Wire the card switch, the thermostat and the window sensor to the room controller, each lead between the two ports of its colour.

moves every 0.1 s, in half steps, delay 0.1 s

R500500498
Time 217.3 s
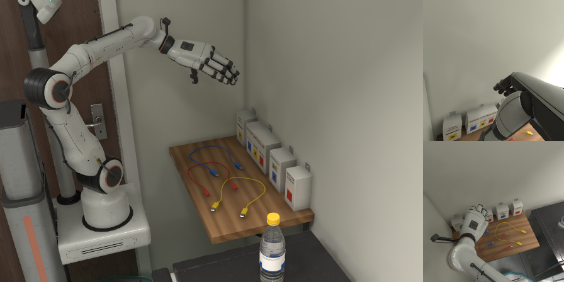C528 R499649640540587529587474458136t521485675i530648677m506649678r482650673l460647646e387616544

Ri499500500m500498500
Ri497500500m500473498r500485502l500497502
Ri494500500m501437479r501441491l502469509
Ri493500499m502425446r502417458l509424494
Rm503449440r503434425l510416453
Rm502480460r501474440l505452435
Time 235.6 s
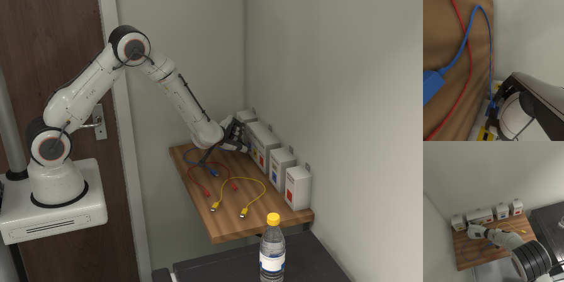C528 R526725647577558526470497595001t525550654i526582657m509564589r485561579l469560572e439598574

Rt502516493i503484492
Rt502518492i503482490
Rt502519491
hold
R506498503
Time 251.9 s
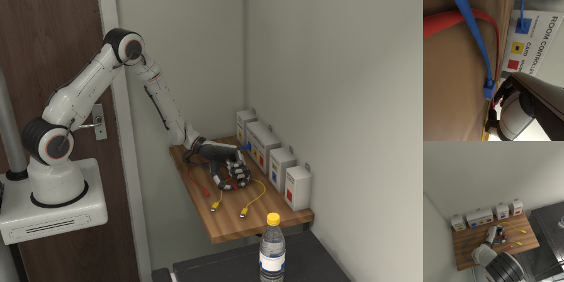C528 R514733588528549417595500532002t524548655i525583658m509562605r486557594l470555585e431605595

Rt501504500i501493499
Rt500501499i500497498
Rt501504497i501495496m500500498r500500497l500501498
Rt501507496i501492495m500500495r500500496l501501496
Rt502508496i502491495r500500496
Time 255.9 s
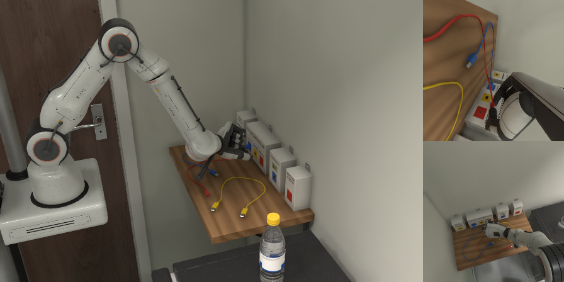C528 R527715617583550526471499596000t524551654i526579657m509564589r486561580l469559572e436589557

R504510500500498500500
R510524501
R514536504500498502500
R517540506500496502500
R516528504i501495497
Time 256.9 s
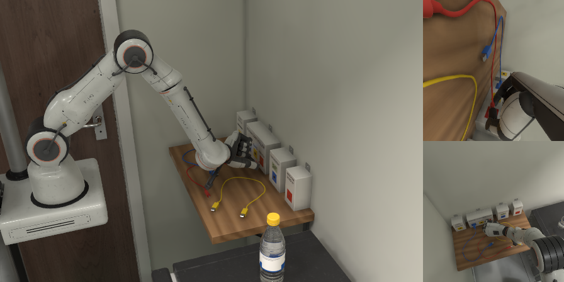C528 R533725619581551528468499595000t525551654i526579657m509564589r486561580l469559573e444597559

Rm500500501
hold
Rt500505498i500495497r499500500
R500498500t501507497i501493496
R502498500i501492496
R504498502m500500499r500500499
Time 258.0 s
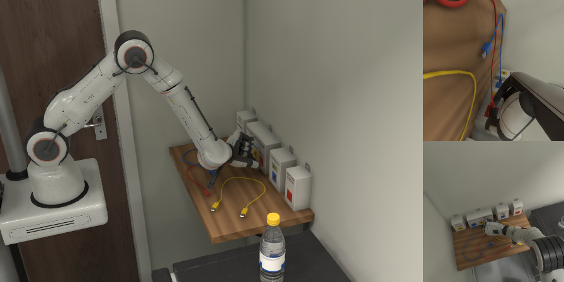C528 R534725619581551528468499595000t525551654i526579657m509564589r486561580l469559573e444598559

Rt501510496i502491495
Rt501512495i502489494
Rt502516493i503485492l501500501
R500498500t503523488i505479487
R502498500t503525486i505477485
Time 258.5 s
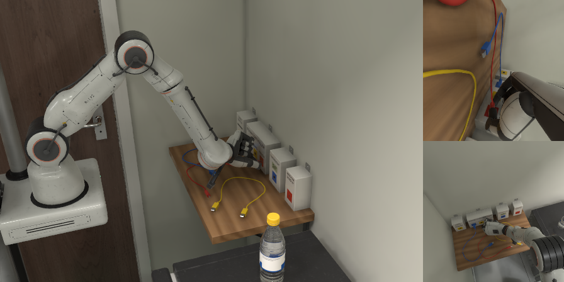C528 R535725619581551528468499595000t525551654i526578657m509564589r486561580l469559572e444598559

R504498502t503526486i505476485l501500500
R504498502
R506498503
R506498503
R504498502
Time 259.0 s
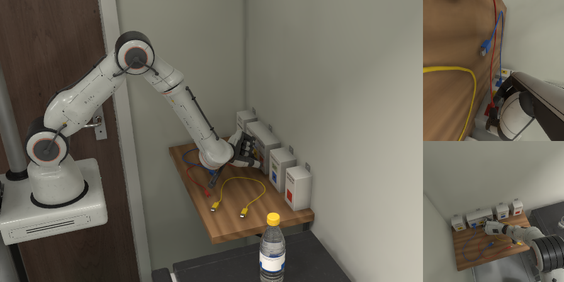C528 R536725619581551528468499595000t524551654i526578657m509564589r486561580l469559572e445598559

R504498502
hold
hold
R502500500t503520490i503481489
R500500498500500500500t501507497i501493497
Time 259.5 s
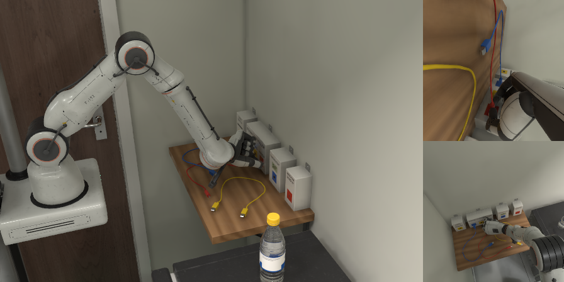C528 R536725619581551528468499595000t524551654i527578657m509564589r486561580l469559572e445599559

R494502495500500498500t500499500i499500500l500500501
R487504494500502496500t500498500i499501500l500500501
R483504494502502496500t501498500i500502500l501500500
R480502496503502494500t501498500i500502499l501500500
R482502496501502494500t501496500i499506499m500499502r500499502l501499501
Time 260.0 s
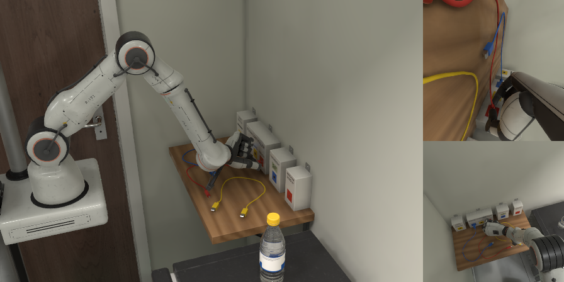C528 R534726619583549527469499595002t524549655i526581658m509564589r486561580l469559573e445599559

R482502496501502494500t500496500m500499508r500500505l500500504
Rt500498500m500497510r500498505l500499505
Rt500501500m500499510r500495506l501499504
Rt500503500m500500508r500497506l502497505
Rm500500503r500498505l501498505
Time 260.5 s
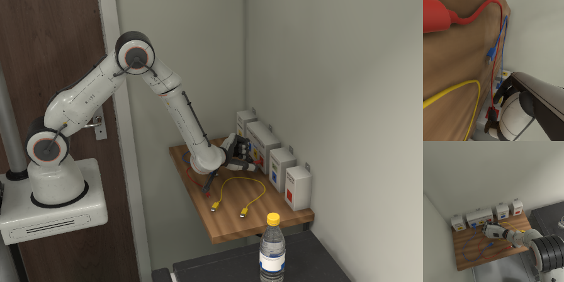C528 R532726618585546526471500596007t524546655i525586657m509561601r486557587l469557578e445599560

Ri500499499m500500503l501498504
Rr500500503l500500503
R498498500r500501502l501500502
Rr500501502
R496498500
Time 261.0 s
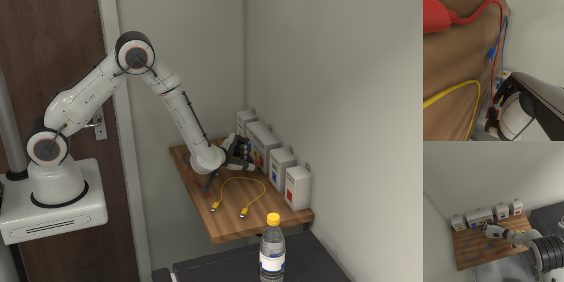C528 R531726618585546526471500596004t524548655i526586656m509561605r486557593l470555584e445599560

hold
R498498500
hold
Rt500504500i500495500
R498500498
Rt501500500i500495500
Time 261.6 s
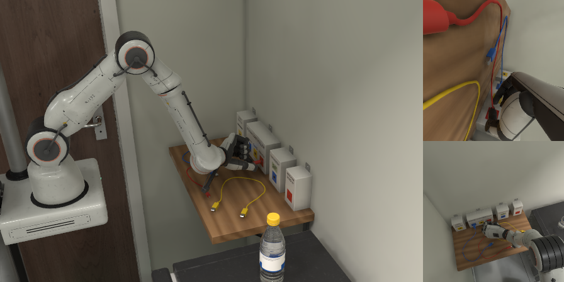C528 R531726618585546526471500596000t524550655i526582657m509561605r486557593l470555584e445599560

R498500500t500498500i500495500
Rt500498500i501495500
Ri501495500
Rt500504499i500497499
Rt502514494i502489493m500501497r500501497l500501498
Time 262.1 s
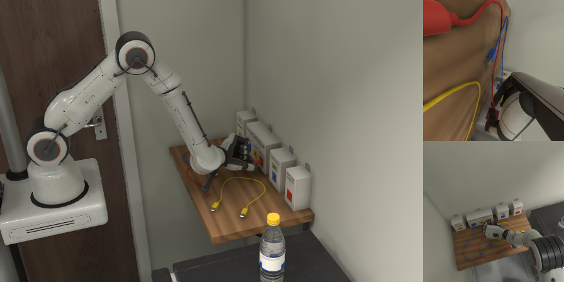C528 R531726618585546526470500596000t524549655i526577657m509561605r486557593l470555584e445599560

R502498498t504526486i505478484m500499495r500500496l501500496
R506498501t505534479i507470476m500500495r500500496l501501496
R510496501m500500495r500500496l501501496
R516496504t505536478i507469476m500500495r500500496l501501496
R520496504t505535479m500500496r500501496
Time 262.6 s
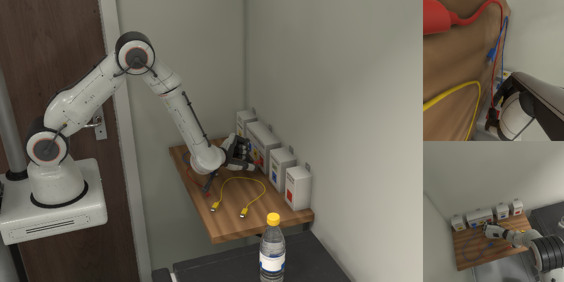C528 R531726618584547526470500596000t525550655i527577657m509562598r486557588l470557579e445599560

R524494505m500500496r500501496l500501497
R527494507m500500496r500501496l500501497
R529496507t505536478m500500496r499501496l500501497
R524498505
R526498505i507469477m500502498r499502498l500501498
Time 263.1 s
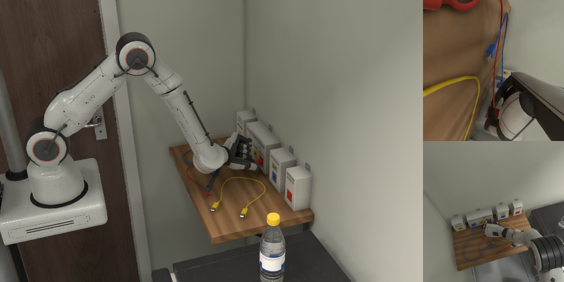C528 R534726619584547526470500595000t527550655i527577656m509562591r486558581l470558574e446600560

R527498507
R527496507
Ri507470478m500501499r500502499
R528496503502500498500
hold
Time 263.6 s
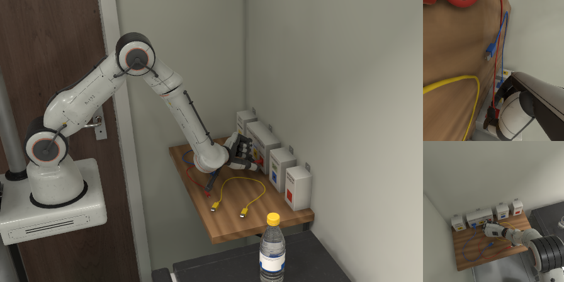C528 R534726620584547527470500595000t529551654i527577655m509564589r486561579l469559572e446600560

hold
R518496500
R508490497t498524487i507471480
R502490496
R496490496t499525486i507471479
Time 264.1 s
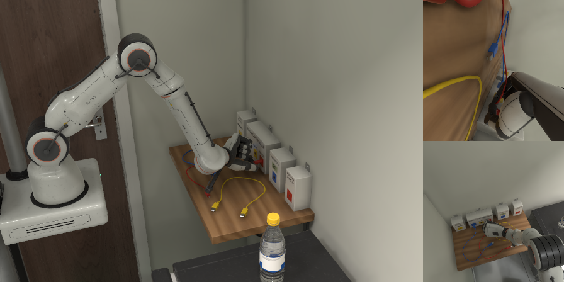C528 R533727619584547527470499595000t529559651i527572654m509564589r486561579l469559572e446600560

R498488496t501527483i506473481
Rt501528482i506473480
Rt502529481i507472479
Rt502530480i507472477
Ri507472477
R502492498t500520487i504482485m500500503r500499502l501499502
R502496498500500500500t497500498i500503496m500499506r500498505l501499505
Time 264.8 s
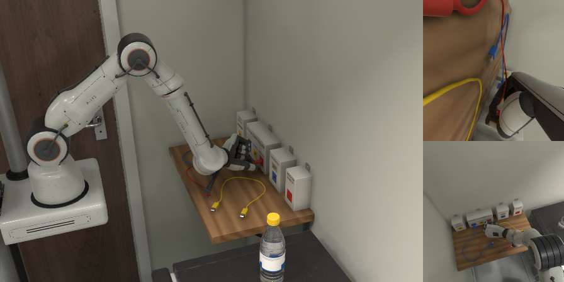C528 R533727619584547527470499595000t528560653i527570656m510564589r486561580l469559572e446600560

R500494500t496484503i498518501m499498513r500497511l502496508
R498490500t496481504i497521502m499499507r500498507l501498509
R494480499t495480504i497516502l500499506
R488476497t498492499i499505500m500500503r500500503l500500503
R481468494t500500498i500499500m500500503l500500502
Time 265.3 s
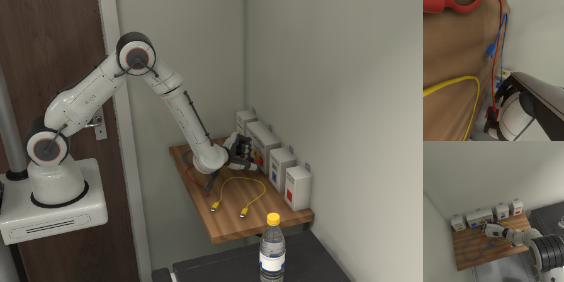C528 R533725619584547527470499595014t524542656i525591656m509562599r486557589l470556583e445599560

R473462491t501503499m500500503r500500503
R471466489t501503500m500500503r500500502
R477476491
R487486494t500501500m500500502
hold
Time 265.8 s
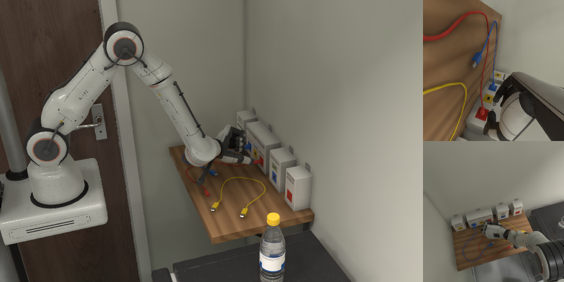C528 R527717617584547527470499595013t525542655i525591657m509562604r486557593l469556585e438591558

hold
hold
R499498494500506500500
R497498488500512500500
R496496483502520500500
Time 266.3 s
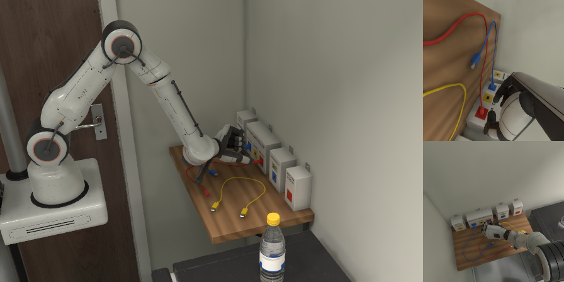C528 R526717615585547523474499597012t525543655i525591657m509562605r486557593l469556585e437590558

R496496479502528500500
R495496473502532502500
R495496469502534502500
R497496470502536500500
R495496469502538500500
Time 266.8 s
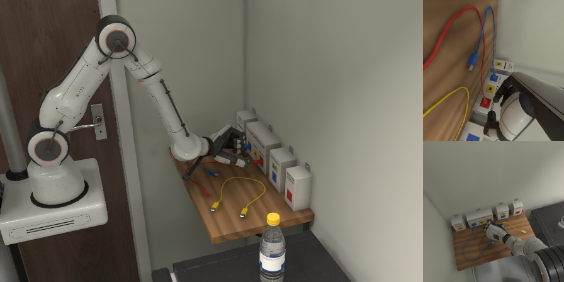C528 R526716607588548499503497600012t525543655i525591657m509562605r486557593l469556585e432587562

R495496469500538502500
R495496469500536502500
R495496469502536502500
R497496470502538500500
R497496470500538500500
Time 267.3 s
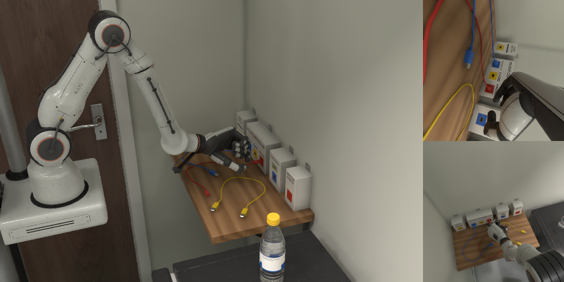C528 R526716597581550470537496593012t525543655i525591657m509562605r486557593l469556585e427585567

R495496469500536502500
R497494470502536502500
R497494472502536500500
R497496470500538500500
R497496470500538500500
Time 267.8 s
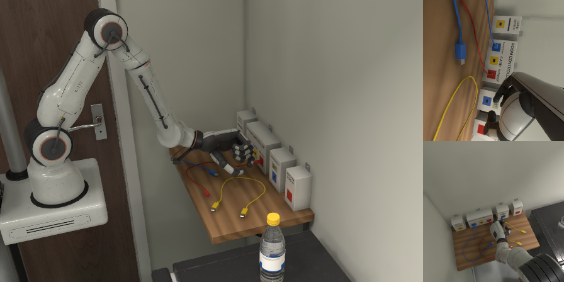C528 R524716589568552448563495578012t525543655i525591657m509562605r486557593l469556585e425585571

R499496470500536502500
R499496470500536502500
R499496470500538502500
R497496470500538500500
R498496468502536500500
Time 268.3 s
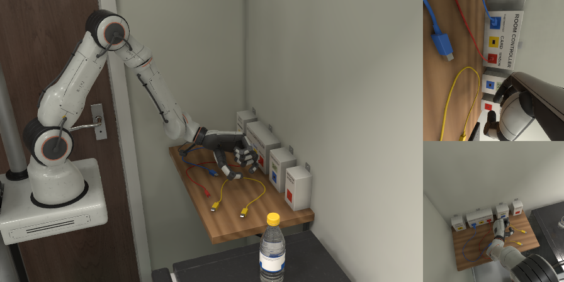C528 R523715579545554429585496552012t525543655i525591657m509562605r486557593l469556585e425587576

R498496468502536502500
R500494468500536502500
R502494468500536502500
R500496468500536502500
R500496468500536500500
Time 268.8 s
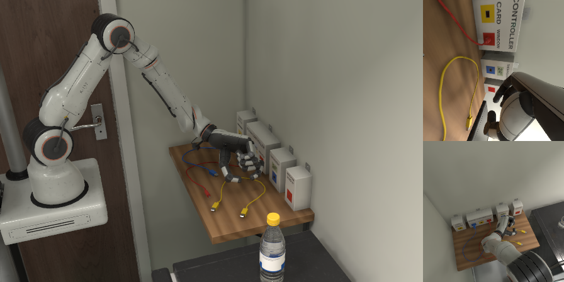C528 R521715570518556419598498521012t525543655i525591657m509562605r486557593l469556585e428590578

R500496468500538500500
R500496466500538502500
R500500464500536502500
R500504462502534502500
R499512460502530502500
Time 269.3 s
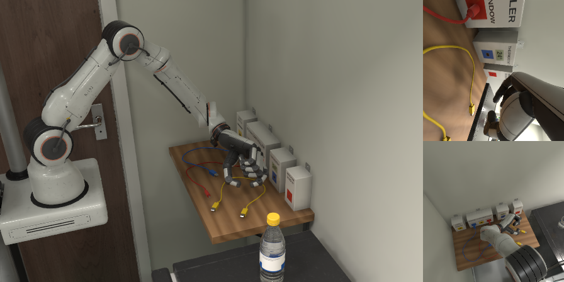C528 R519715561489557418599499486012t525543655i525591657m509562605r486557593l469556585e434595579

R498516462500526502500
R498520466498520500500
R499518474500512500500
R500510486500506500500
hold
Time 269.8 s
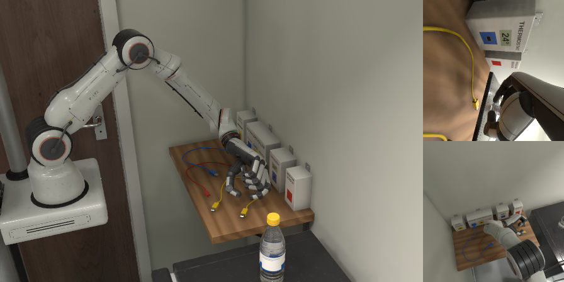C528 R518720553473557422595500468012t525543655i525591657m509562605r486557593l469556585e440601578

R498498500
hold
hold
hold
R498508496500502500500
R499522494500504500500
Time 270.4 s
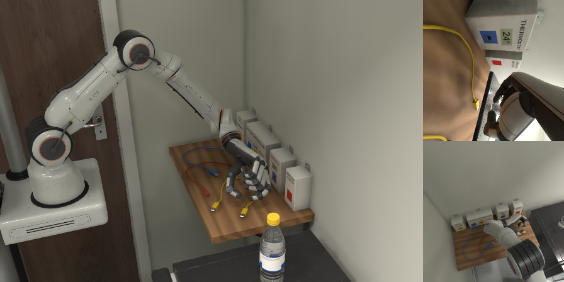C528 R518720553473557422595500467012t525543655i525591657m509562605r486557593l469556585e441602578

R499534492500506500500
R497540492500506500500
R497538494500504500500
R499534494500502500500
R500524496
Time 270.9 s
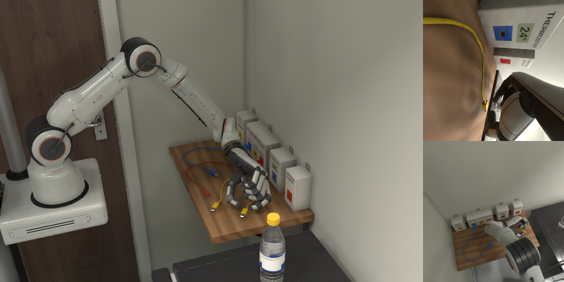C528 R518730551469556423593500463012t525543655i525591657m509562605r486557593l469556585e446610579

R498514498
hold
hold
hold
R498502498t500504500i501495500
